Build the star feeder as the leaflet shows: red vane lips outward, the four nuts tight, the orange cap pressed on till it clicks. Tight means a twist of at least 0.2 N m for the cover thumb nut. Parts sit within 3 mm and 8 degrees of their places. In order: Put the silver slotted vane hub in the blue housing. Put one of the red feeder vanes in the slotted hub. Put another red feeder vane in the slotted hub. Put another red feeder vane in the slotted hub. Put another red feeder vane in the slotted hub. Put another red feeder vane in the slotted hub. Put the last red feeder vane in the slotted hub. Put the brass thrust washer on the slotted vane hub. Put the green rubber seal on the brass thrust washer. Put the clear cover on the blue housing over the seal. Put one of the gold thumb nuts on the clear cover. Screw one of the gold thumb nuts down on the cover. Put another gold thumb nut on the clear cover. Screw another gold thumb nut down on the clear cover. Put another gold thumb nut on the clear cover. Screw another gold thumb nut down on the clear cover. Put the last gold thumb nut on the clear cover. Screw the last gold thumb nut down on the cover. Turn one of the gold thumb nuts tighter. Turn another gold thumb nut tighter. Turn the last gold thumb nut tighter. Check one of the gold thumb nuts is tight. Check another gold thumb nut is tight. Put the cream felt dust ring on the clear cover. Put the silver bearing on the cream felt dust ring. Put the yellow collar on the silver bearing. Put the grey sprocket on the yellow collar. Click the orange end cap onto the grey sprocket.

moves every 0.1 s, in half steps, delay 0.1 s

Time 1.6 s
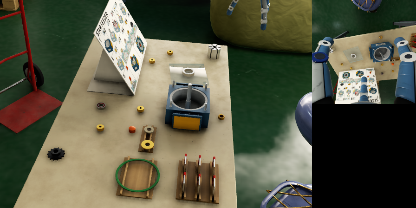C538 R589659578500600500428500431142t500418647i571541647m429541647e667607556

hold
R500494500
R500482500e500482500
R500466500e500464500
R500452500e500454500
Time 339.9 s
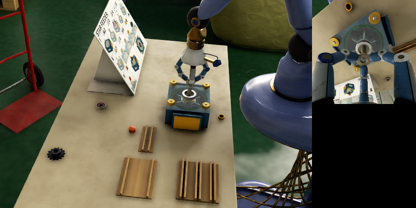C538 R539714553499600500410499457028t500477632i519511632m482511633e591590535

hold
R498502499
R498504499
R498508499
R501510498
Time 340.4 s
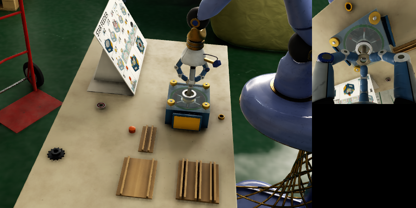C538 R539715553499600500410500457028t500477632i519511632m482511633e590591535

R500512500
R500512500
R500512500
R500496500
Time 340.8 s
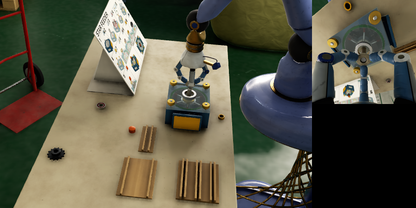C538 R538717553499600500410500457028t500477632i519511632m481510632e588592535

hold
hold
hold
hold
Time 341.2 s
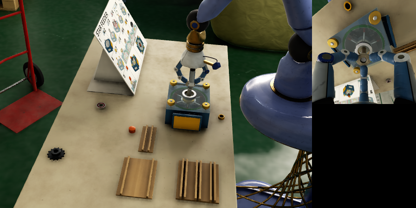C538 R538716553499600500410500457028t500477632i519511632m481510632e589591535

hold
R500498500
R500496500
R502494501
hold
R502502501
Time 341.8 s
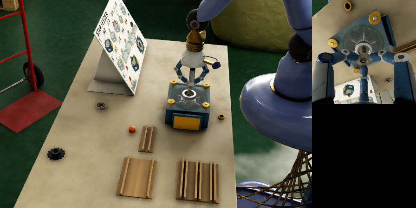C538 R539716553499600500410500457028t500477632i519511632m481510632e589591535

R500508500
R500510500t500504497
R500500500
hold
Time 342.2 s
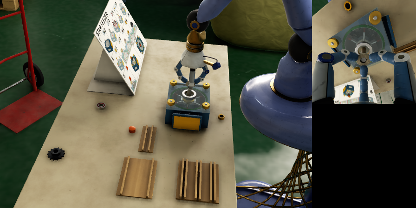C538 R539717553499600500410500457028t500477632i519511632m481511632e588591535

hold
hold
hold
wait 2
R500496500
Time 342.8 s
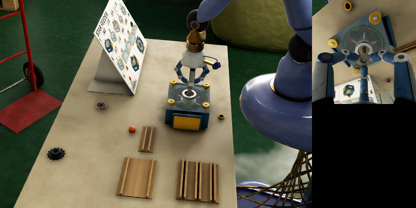C538 R539716553499600500410500457028t500478632i519511632m482511633e589591535

R500494500
hold
hold
R498504499
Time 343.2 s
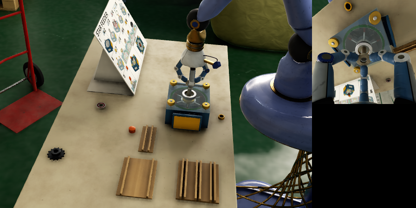C538 R539716553499600500410500457028t500478632i519511632m482511633e589591535

R498508499
R500510500
R500500500
hold
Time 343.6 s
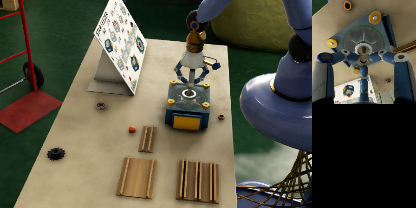C538 R539717553500600500410500457028t500478631i519511632m482511632e588591535

hold
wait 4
R500498500t500503499i495497497m505496497
R500496500
R502496501
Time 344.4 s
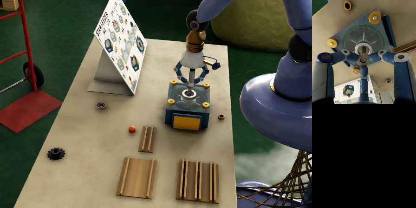C538 R538716553499600500410500457028t500477631i519511632m482511632e589591535

hold
R503502500
R503506500
R502510501
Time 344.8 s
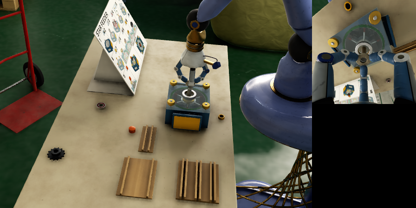C538 R539716553499600500410500457028t500477632i518511632m481510632e589591535

R500500500
hold
hold
hold
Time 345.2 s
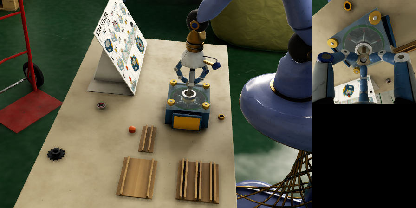C538 R539716553499600500410500457027t500477632i518511632m481510632e589591535

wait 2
R502498501
R502496501
R503494500
R501496498
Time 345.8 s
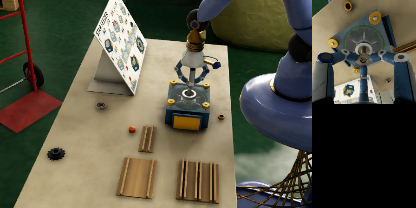C538 R539716553500600500410500457027t500477632i518511632m481510632e589591535

R498500499
R497504500
R498508499
R500512500
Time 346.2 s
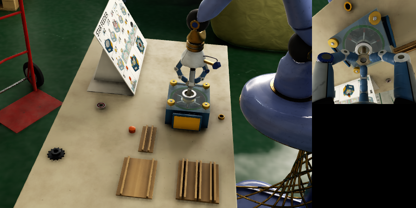C538 R539716553500600500410500457027t500477632i518511632m481510632e589591535

R501512498i497497498m506498497
R500512500
R500512500
R501512498
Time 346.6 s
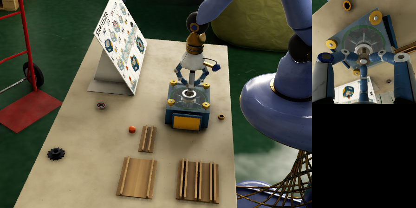C538 R539719553500600500410500457027t500477632i518511632m481510632e587592535

R501512498
R501512498
R501512498
R501512498
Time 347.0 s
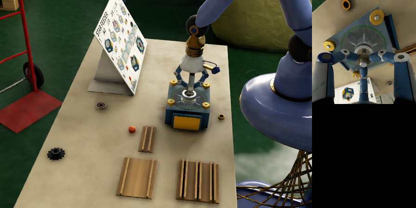C538 R539721553499600500410500457027t500477632i518511632m481510632e585593535

R501512498
R501512498
R501512498
R501512498
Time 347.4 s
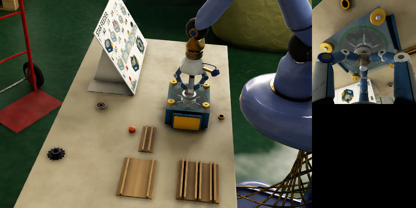C538 R539724553499600500410500457027t500477632i518511632m481510632e583595536

R501512498
R501508498
hold
hold
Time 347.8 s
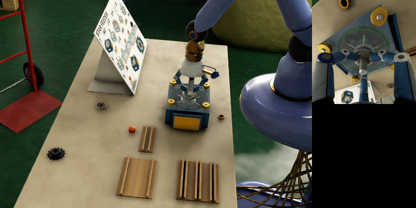C538 R539726553499600500410500457027t500477632i518511632m481510632e582595536

hold
Rt500501499i499499499m502499499
Rt500499500i501500500m499500500
Ri501501500m499501500
Rt500498500i502501500m498501500
Rt500497500i503502500m498502500
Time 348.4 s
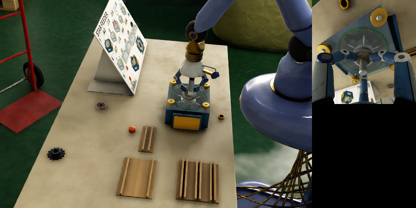C538 R539726553500600500410500457029t500477632i519511632m480511632e582595536

Rt500496500i504503500m496503500
Ri504502500
hold
hold
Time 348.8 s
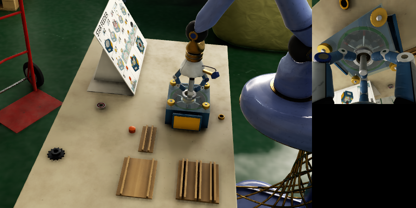C538 R539726553500600500410500457038t500473632i524514632m476513632e582595536

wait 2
R500480500
R500458500t500500501
R500436500
R500426500501500498500
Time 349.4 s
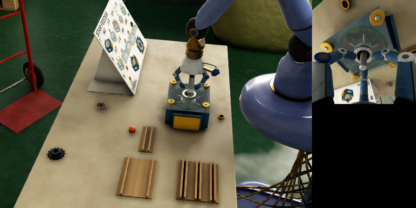C538 R539721553499600500410499457039t500472632i524514632m476514633e585593536

R500430500
R502442501
R500468503
R499488502
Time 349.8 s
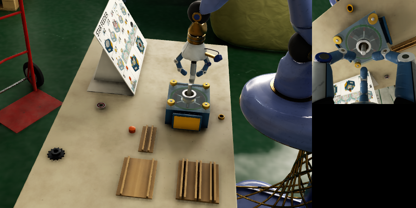C538 R539707553499600501410500457039t500472633i524514632m476514633e596588536

hold
hold
B500501500
B503509500
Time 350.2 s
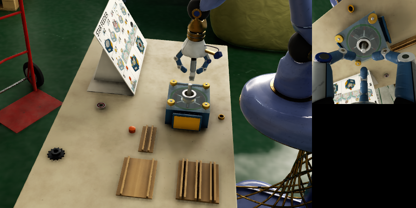C538 R539706553500600501410500457039t500472633i524514632m476514633e596588536

B509523500
B514537501
B517545501
B518547501
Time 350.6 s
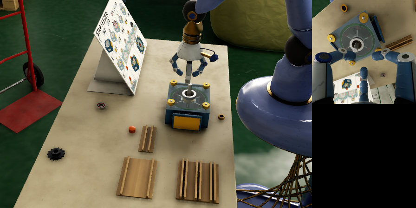C538 R533706545500600501410500457039t500472633i524514632m476514633e591588529

B517542501
R500500500 B512531501
B506516500
hold
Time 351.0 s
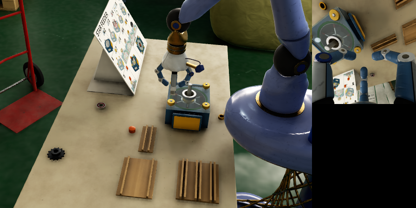C538 R521706531500600501410501457039t500472633i524514632m476514633e579588515

hold
hold
hold
hold
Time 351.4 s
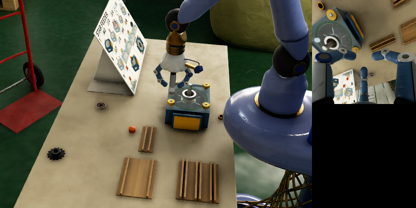C538 R521706530500600501410500457039t500472633i524514632m476514633e578588514

hold
Rt500498501i502501502m498501502
Rt500488509i510506510m489506510
Rt500469515i527516516m473516515
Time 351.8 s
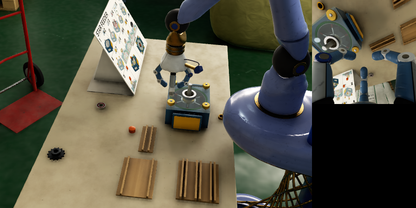C538 R521706530500600501410500457042t500471634i525514634m475514634e578588514

Rt500457512i535520512m465520512
Rt500460504i532518505m469518505
Ri523513499m478513499
Ri512507498m488507498
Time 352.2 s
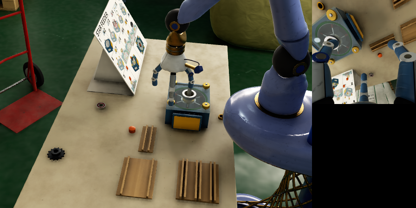C538 R521706530500600501410500457131t500424648i563536648m437536649e578588514

Rt500497499
hold
R497498500t500507500i496498500m504498500
R492498503t500513500i491495500m509495500
R485500508i490495500m510495500
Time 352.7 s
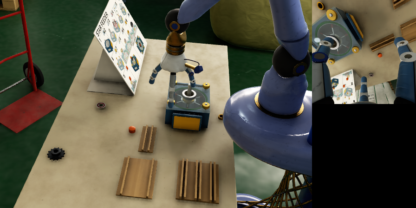C538 R520706530500600501410500457142t500420647i570540647m430540647e578588514

R477506512t500508499i491495499m509495499
R468512512t500505499i491495499m509495499
R460518516t500505500i491494500m509495500
R453524520t500505500i490494500m510494500
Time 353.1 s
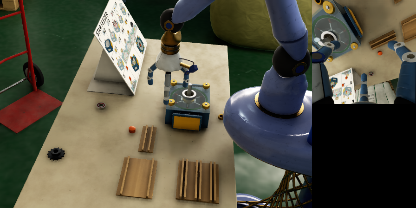C538 R516707532500600501410501457116t500434646i557533647m443533647e574590514

R448528524t500507500i489494500m510494500
R444530525t500508500i490494500m510494500
R440532527t500508500i490494500m510494500
R440532527t500508500i490494500m510494500
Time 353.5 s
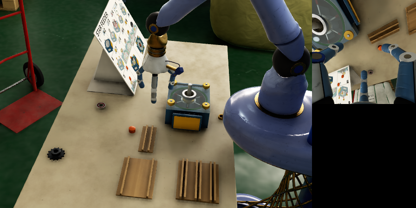C538 R505713537501600501410501457092t500442646i545526647m455526647e562596515

R440530527t500508500i490494500m510494500
R440530527t500508500i489494500m510494500
R440530527499500502500t500510500i495498500m504497500
R438530526t500512500i495498500m505497500
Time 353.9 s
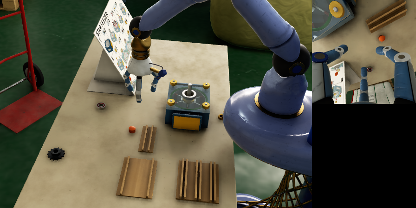C538 R492719543501600501410501457067t500452647i533519647m467519647e551605518

R440530527t500512500i497498500
R440530527t500501499i497498499m503498499
R438530528t500503499i492495498m508495498e458560514
R440530527t500504500i500499500m501500500
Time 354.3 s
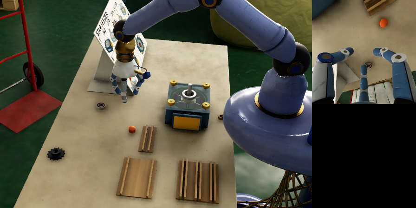C538 R479726548501600500410501457051t500464646i528516646m471516647e541617522

R440530527t500503500i498499500m502499500
R442530527t500499501i503502501m497502501
R446528525t500502501
R453526520
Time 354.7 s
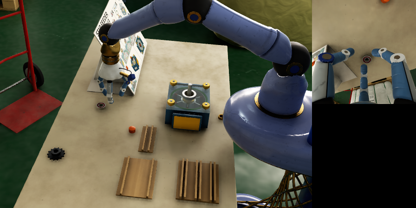C538 R467732554501600500410501457046t500466646i525515646m474515646e533631526

R462524517
R471522512
R482518508
R490514505
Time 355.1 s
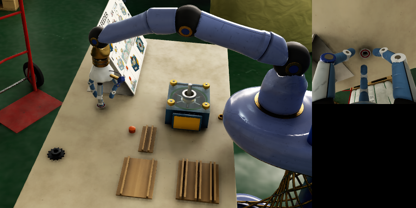C538 R458738557501600500410501457047t500468647i527516646m472516647e528644530

hold
hold
hold
R500502500
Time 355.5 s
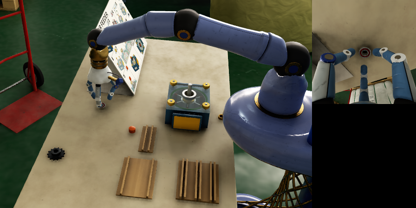C538 R457740558500600500410500457047t500468647i527516646m472516647e528647531

R498506499
R498510499
R498510496
R500510497
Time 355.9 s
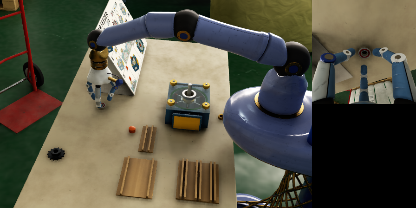C538 R457741558500600500410500457047t500468647i527516646m472516647e528648531

R500510500
R500512500
R500512500
R500512500
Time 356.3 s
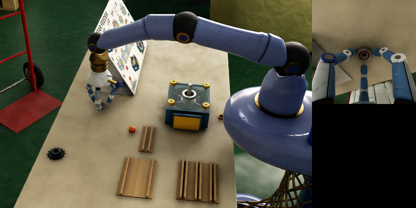C538 R457744558500600500410500457047t500468647i527516646m472516647e527650531

R500510500
R500510500
R500512500
R500512500
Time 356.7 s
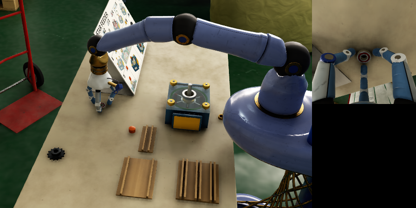C538 R457746558500600500410500457047t500468647i527516646m472516647e527651531

R500500500
hold
Rt500499499
hold
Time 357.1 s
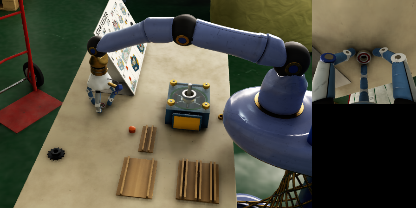C538 R457746558500600500410500457047t500468647i527516646m472516646e527651531

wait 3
R500498500t500501500i498499500m502499500
Rt500507501i493496500m507496500
Rt500511501i490494500m510494500
Rt500510500i496497500m504498500
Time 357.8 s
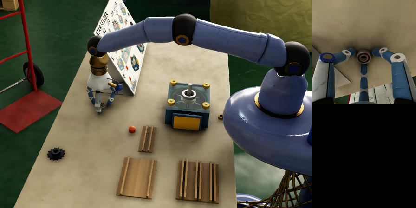C538 R457746557500600500410500457043t500470646i525515647m474515647e527651531

Ri496497500m505497500
Rt500503498i496497498m504497498
Rt500506497i490494495m510494495
Rt500509496i487493494m513493494
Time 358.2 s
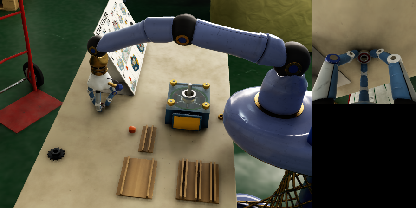C538 R457746558500600500410500457032t500477647i521512647m479512647e527651531

hold
Ri487494494
Rt500509496
hold
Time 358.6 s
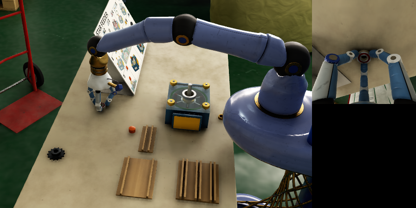C538 R457746558500600500410500457030t500477646i520511646m481511646e527651531

Ri486493494m512493494
R503496500t500509497m513492494
R514478499
R528456498t500510496
